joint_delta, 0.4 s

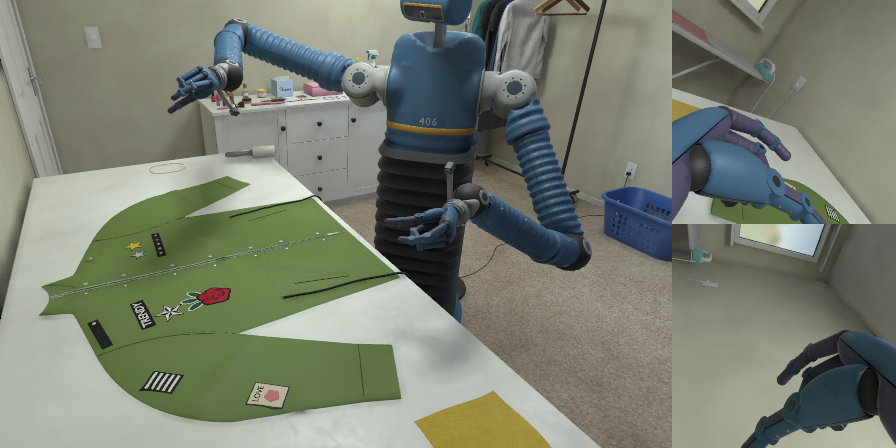R joints 32 108 -29 129 -9 -30 64, 645 -569 425, 83 -44 -35, 56 62 54, 45, tips 15 -2 143, 15 80 142, 7 34 81, -8 31 71. L joints 33 28 -32 118 7 -45 119, 770 41 231, 50 -86 -10, -86 -51 0, 45, tips 15 2 143, 15 -81 142, 6 -34 81, -8 -31 71. Torso joints 332. Camera 1633 191 682, -85 -28 -45, -32 95 1

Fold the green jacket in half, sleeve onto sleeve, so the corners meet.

R648450315463336560745489t500507501i500493500m500500500r500500500 L559592413490641584411489t500493501i500507500m500501501r500500500 T498
